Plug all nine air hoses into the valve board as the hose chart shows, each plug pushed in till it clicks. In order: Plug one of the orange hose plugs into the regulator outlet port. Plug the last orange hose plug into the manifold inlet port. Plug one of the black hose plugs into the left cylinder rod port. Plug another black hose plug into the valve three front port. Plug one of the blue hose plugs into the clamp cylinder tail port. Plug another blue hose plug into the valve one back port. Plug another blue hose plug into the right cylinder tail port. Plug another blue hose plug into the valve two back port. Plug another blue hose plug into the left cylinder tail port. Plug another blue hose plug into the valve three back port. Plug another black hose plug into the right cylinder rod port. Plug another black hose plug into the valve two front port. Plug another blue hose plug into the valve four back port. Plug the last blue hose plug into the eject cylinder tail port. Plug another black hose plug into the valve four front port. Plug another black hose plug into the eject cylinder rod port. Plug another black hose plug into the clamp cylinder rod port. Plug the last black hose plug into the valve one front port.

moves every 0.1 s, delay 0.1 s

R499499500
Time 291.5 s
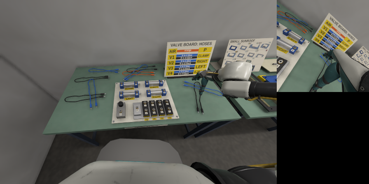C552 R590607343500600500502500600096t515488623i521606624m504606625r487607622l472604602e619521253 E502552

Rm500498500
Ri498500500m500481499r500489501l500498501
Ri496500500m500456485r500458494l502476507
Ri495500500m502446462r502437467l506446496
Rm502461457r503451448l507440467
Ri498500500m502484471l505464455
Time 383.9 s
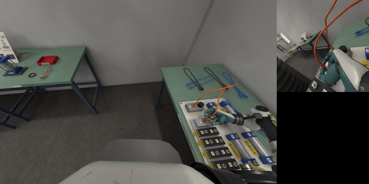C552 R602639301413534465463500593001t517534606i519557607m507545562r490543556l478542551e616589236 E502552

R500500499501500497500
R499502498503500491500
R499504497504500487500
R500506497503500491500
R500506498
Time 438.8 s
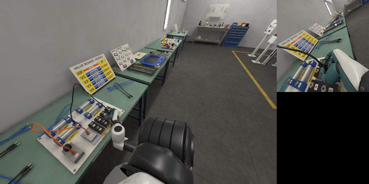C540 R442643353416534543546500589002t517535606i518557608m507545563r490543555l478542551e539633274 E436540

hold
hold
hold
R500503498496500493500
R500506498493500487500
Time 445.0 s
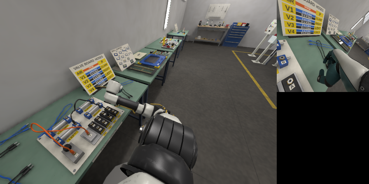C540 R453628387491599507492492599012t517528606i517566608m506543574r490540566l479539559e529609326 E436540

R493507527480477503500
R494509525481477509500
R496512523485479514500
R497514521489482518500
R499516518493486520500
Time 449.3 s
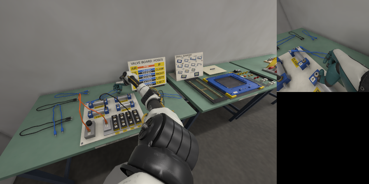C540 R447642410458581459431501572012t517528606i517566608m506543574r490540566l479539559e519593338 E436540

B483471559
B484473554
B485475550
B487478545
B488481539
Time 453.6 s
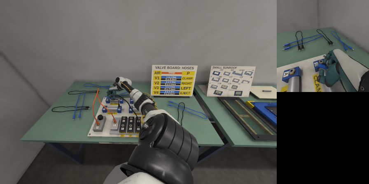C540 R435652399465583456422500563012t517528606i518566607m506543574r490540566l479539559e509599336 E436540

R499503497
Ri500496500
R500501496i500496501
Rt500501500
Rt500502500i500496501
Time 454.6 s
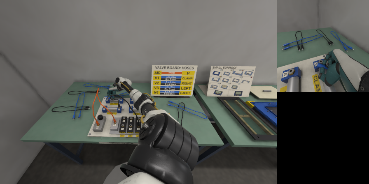C540 R435652399465583457422499563002t517535606i518560607m506543574r490540566l479539559e508599335 E436540

Rt500502499i500497499m500500499r500500499l501500500
Rt500499501i500501501m500500501r500500501l500499501
Rt500496502i500503501
Rt499494502i499506501
Rt500494501i499507501
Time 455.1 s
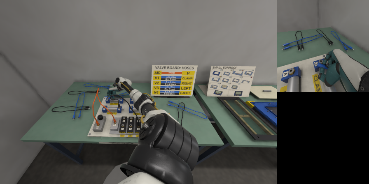C540 R435652399465583457422500563004t518532607i519560606m506543574r490540566l478538559e508599335 E436540

Rt500496499i499508502
Ri498508503
hold
Ri498506503l501501500
R499498497
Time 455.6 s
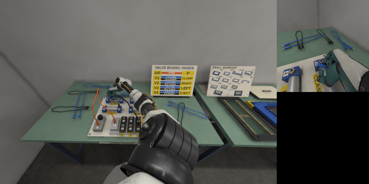C540 R435653399465583457422500563012t518527607i518566606m506543574r490540566l478538559e508600336 E436540

R499488497i499505504
R499479497i499504504
R498481497
Ri501497499
Ri501496498
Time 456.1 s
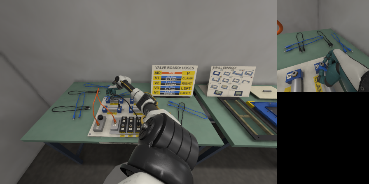C540 R435647399465583457422500563015t518527607i516571610m506543574r490540566l479539559e512599336 E436540

Ri501496498
Ri500498499
hold
R501500500498501502500
R503504502494503506500
R503508502493504506500
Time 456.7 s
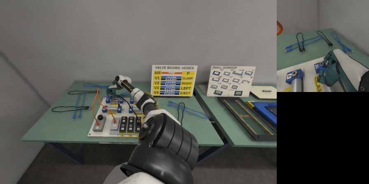C540 R435647399464582456422500563013t518527607i517567608m506543574r490540566l479539559e511599336 E436540

R502509501496502503500
R501508498
R500505497
hold
hold
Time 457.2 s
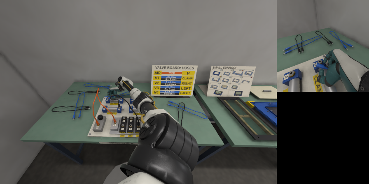C540 R435652400458577451424500565013t518527607i517567608m506543574r490540566l479539559e506597336 E436540

hold
R502498496t500504500i501495500
R502498495
R501498495i501495500
Rt500502500i500495500
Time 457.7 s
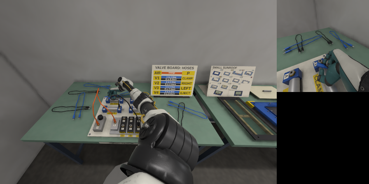C540 R436653399458577451424500565008t518530607i518563608m506543574r490540566l479539559e507598336 E436540

Rt500502500i500495500
Rt500502500i500495500
Rt500503500i501494500
Rt500499499i500499499
Rt501507496i502493495m500500499r500500499l500500499
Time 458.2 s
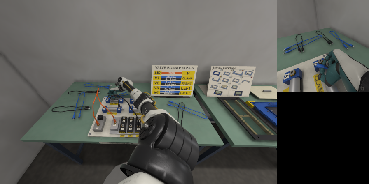C540 R435653399458577451424500565002t518533607i518557609m506543574r490540566l479539559e508598336 E436540

Rt502513493i503488492m500500497r500500497l500500497
Rt501510495i502491495
Rt500505497i501494497m500500499r500500499l501500499
Rt500500499i501499499m500500502r500500502l500500502
Rt500497501i500502500l500500502
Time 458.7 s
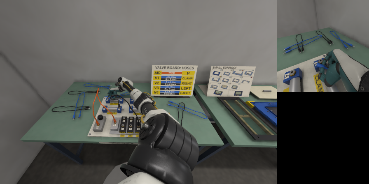C540 R435653399458577451424500565001t518534606i519557608m506543571r490540563l479539557e508598336 E436540

Rt500495502i500504500
Rt499495501i499505500
Rt499497499
Rt500501499
Ri500502501
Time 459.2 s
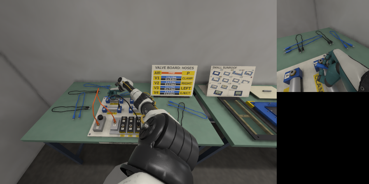C540 R435653399458577451424500565009t518528607i518561607m506543573r490540565l479539559e508598336 E436540

hold
hold
hold
R500500498
R500502498
Ri500501500
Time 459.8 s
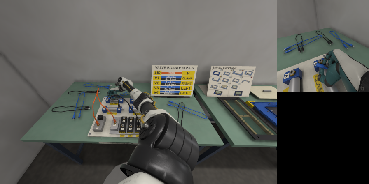C540 R435653399458577451424500566008t518530606i518562608m506543573r490540565l479539559e507598336 E436540

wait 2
R501499497t500503500i500498501m500500501r500500501l500500501
Rt500505500i500496501
hold
Rt500503500i500495500
Rt500500499i500498499
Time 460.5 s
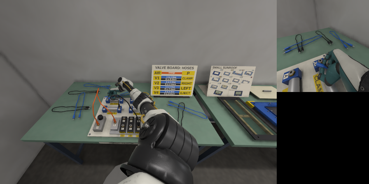C540 R435653400458577452424500566003t518534607i519560608m506543574r490540566l478539560e507598336 E436540

Rt501509494i502490494m500500498r500500498l501500498
Rt502517489i503484489m500500497r500500497
Rt502520488i503482488m500500497r500500497l501500497
Ri503482488m500500497r500500497
Rt502520488i503480488m500500497r500500497l500500498
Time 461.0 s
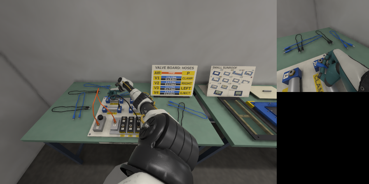C540 R435654399458577452424500565000t518535605i519558607m506543571r490540564l479539557e507598336 E436540

Rm500500497r500500497l500500498
Ri504480487m500500497r500500497l500501498
hold
Rt503520487m500500497r500501497l500501498
hold
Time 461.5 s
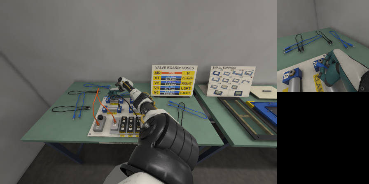C540 R435653399458577452424500565000t518536606i519558607m506543567r490540559l479540554e507598336 E436540

hold
Rm500501498r500501499l500501498
hold
hold
R502491500499501500500m500501499r499501499
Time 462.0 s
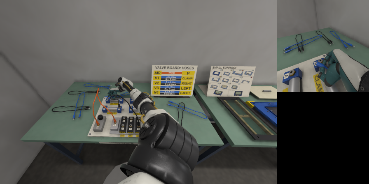C540 R435653399458577452424500565000t518536605i519558607m506544563r490542557l478542551e507598336 E436540

R503482502
R502472501500500500500t502518489i504482488r500501499
R501467498503498500500t501514492i503485491r500501499
R502461500511494502500t500509495i502489494m500501499r500501498l500501499
R504459504519490505500t501508496i502490495m500500499r500501499
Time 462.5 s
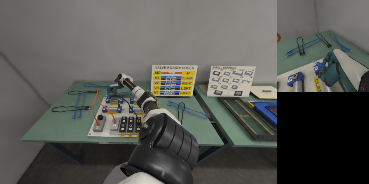C540 R436642400459578453423498564001t518536606i519558608m506545562r490543556l478542551e512597337 E436540

R504464506523487505500t501508496
R504471506524486505500m500500501l500499501
R503476504524486505500
R502481502524486504500
R501485499525485504500
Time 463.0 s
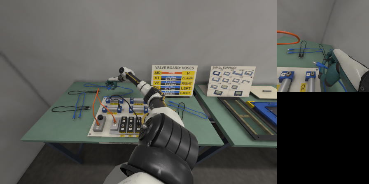C540 R438627405459589480412468536002t518535606i520557608m506546562r490544555l478542551e522591340 E436540

R500488496524484504500
R499490494524484503500
R499492493523484503500
R499494492523484503500
R498493491524484503500
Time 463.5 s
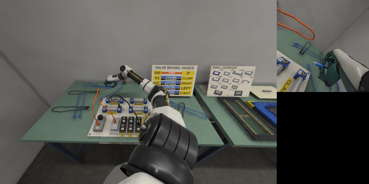C540 R437622404455589507411456492002t518535606i520557608m506546563r490544555l477542551e527588341 E436540

R498494491524484503500
R498494491524484503500
R498495492524484503500
R498496492524484502500
R498497492524485503500
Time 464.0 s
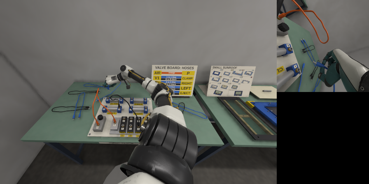C540 R435620402445577531422465448002t518535606i520557608m506546563r490544555l477542551e532585341 E436540

R498497492524485503500
R497500493525485503500
R496504494525485504500
R492516498523487505500
R488527502519489505500
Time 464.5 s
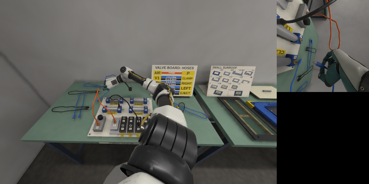C540 R433621399430556544442491419002t518535606i520557608m506546563r490544555l477542551e533585341 E436540

R486532504512492504500
R487529506
R490522504t501511494i501489492r500500501l501500500
R494514500499501499500t501509496i501491494
R498506499
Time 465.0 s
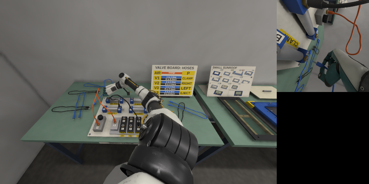C540 R427635402423546545450500414002t519535606i518557607m506546563r490544556l478542551e519596337 E436540

hold
Rt500509496
R500498498
R500498498
hold
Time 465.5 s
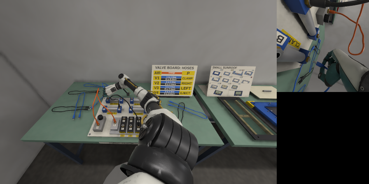C540 R426637402424547545449500414002t518535606i519557607m506546563r490544556l478542551e517597337 E436540

hold
hold
hold
hold
R502503499
R504507499
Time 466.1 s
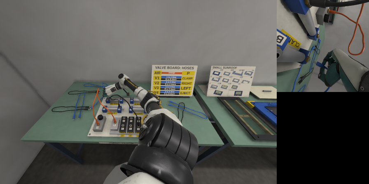C540 R426637402424547545449500414002t518535606i519557607m506546563r490544556l478542551e517597337 E436540

R503508499
R502506498
R501504498
R502502498
R503502498t501511495i502488493
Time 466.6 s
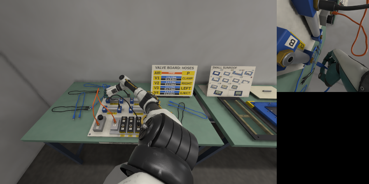C540 R427641403424547545449500414002t518535606i519557607m506546563r490544556l478542551e516598337 E436540

R504502498t502513493i502486491
R504502498t503515492i503485489
R505502498t503517491i503483488
R504502496t503519489i503481486
R501502494t504520488
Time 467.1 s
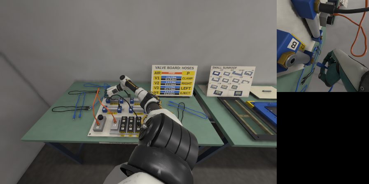C540 R429641403424546545449500414001t517535606i518557607m506546563r490544556l478542551e517598337 E436540

R500502492i505480485
R500502492
R500504495
R499505499
hold
